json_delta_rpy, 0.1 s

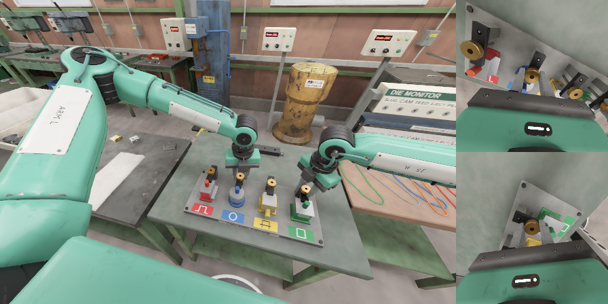R 484 -173 107, 0 0 -100, -82 -57 0, 31. L 485 58 106, 0 0 -100, 26 -97 0, 31. Base. Camera 136 19 562, 70 17 -69, 24 -97 0

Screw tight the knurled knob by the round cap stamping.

{"right": {"rotation": {"roll": -0.1, "pitch": 0.0, "yaw": -12.0}, "grip": 0.24}, "left": {"position": {"x": -0.1, "y": 0.0, "z": 0.0}, "rotation": {"roll": 0.0, "pitch": -0.4, "yaw": -11.7}, "grip": 0.23}}
